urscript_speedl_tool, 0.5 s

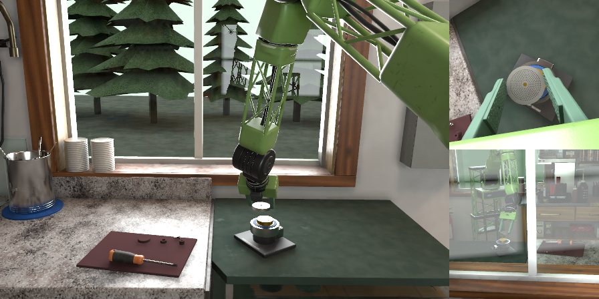R 122 444 1109, 17 77 61, 96 0 -27, 57. Base. Camera 581, 0 24 97, 100 -1 0

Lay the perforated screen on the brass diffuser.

speedl(in_tool([-0.024, 0.020, 0.053, -0.02, 0.00, 0.02]), a=5)
rq_move(139)
set_base([0.000, 0.000, 0.000])
